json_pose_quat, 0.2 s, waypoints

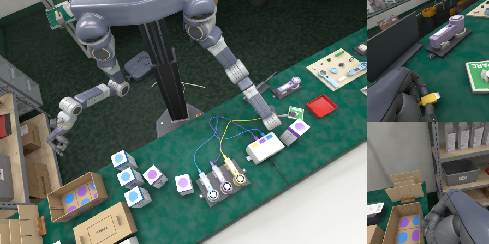R 419 -524 306, 71 -3 -71, -6 -100 -1, 0, tips 21 44 80, 17 46 124, 7 44 74, -10 40 66, -22 39 60. L 316 583 20, 3 36 -93, 100 -8 0, 5, tips 18 -32 106, 18 -61 108, 6 -44 67, -10 -41 60, -22 -40 55. Base. Camera 776 94 1111, -44 -4 -90, 16 98 -12
{"right": {"position": [0.419, -0.524, 0.306], "rotation": [0.007, 0.923, -0.028, 0.383], "gripper": 0.000, "thumb": [0.021, 0.044, 0.080], "index": [0.017, 0.046, 0.124], "middle": [0.007, 0.044, 0.074], "ring": [-0.010, 0.040, 0.066], "little": [-0.022, 0.039, 0.060]}, "left": {"position": [0.316, 0.583, 0.020], "rotation": [0.123, -0.724, -0.665, -0.137], "gripper": 0.005, "thumb": [0.018, -0.032, 0.106], "index": [0.018, -0.061, 0.108], "middle": [0.006, -0.044, 0.067], "ring": [-0.010, -0.041, 0.060], "little": [-0.022, -0.040, 0.055]}, "base": [0.000, 0.000, 0.000]}

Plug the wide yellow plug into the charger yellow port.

{"right": {"rotation": [0.006, 0.924, -0.028, 0.382], "index": [0.017, 0.048, 0.125], "ring": [-0.010, 0.040, 0.067], "little": [-0.023, 0.039, 0.060]}, "left": {"position": [0.318, 0.580, 0.022], "rotation": [0.122, -0.731, -0.657, -0.138], "gripper": 0.000, "thumb": [0.018, -0.036, 0.104], "index": [0.019, -0.055, 0.105], "middle": [0.006, -0.044, 0.068], "little": [-0.021, -0.040, 0.055]}}
